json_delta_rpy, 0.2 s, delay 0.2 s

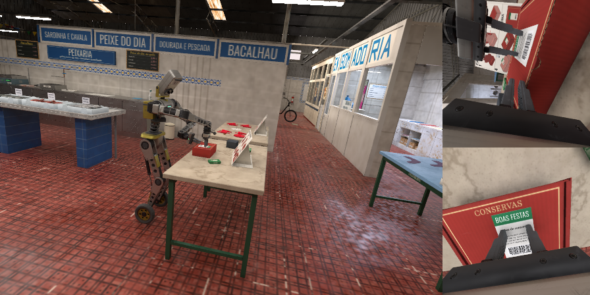R 511 -11 92, 2 0 -100, 0 -100 0, 40. L 421 65 94, 97 -1 -25, -25 0 -97, 9. Base. Camera 1049 -2252 711, -16 95 -26, 98 20 10

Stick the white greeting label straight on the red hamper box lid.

{"right": {"position": {"x": -21.5, "y": 0.5, "z": -0.6}}}
